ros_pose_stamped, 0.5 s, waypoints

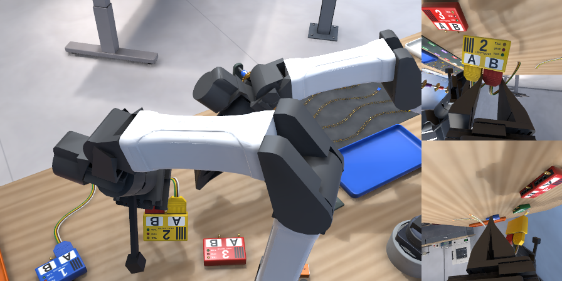R 344 251 66, 3 73 -68, -100 8 5, 0. L 323 369 126, 40 -54 -74, 76 65 -6, 35. Camera -134 586 757, 57 -43 -70, -61 -79 -1
right_pose: {position: {x: 0.3444, y: 0.2514, z: 0.0661}, orientation: {x: -0.613, y: 0.682, z: 0.287, w: 0.277}}
right_gripper: {position: 0.0000}
left_pose: {position: {x: 0.3232, y: 0.3687, z: 0.1258}, orientation: {x: 0.379, y: 0.853, z: -0.175, w: 0.313}}
left_gripper: {position: 0.0350}

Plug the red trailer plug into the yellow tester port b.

right_pose: {position: {x: 0.3313, y: 0.2360, z: 0.0628}, orientation: {x: -0.411, y: 0.840, z: 0.250, w: 0.251}}
left_pose: {position: {x: 0.3233, y: 0.3688, z: 0.1259}, orientation: {x: 0.378, y: 0.853, z: -0.175, w: 0.313}}
left_gripper: {position: 0.0250}
